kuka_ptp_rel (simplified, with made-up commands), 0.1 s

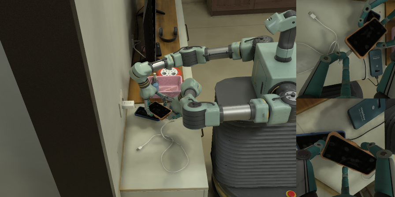R joints 76 17 -73 45 131 -130 -51, 580 -175 82, -32 9 -94, -54 80 26, 97, tips 0 -65 148, 45 26 147, -46 24 147. L joints 92 10 -106 107 -144 82 22, 499 -61 113, 41 -18 -90, 41 -84 35, 69, tips 0 112 126, 7 -3 145, -7 -3 145. Torso joints 25. Base. Camera 507 1217 1280, 6 -77 -63, -100 -2 -7

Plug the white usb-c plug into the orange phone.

R: GRIP(81.5)
L: PTP_REL {A1 -0.04, A2 -0.13, A3 0.03, A4 -0.26, A5 0.07, A6 -0.06, A7 -0.10}
L: GRIP(73.8)
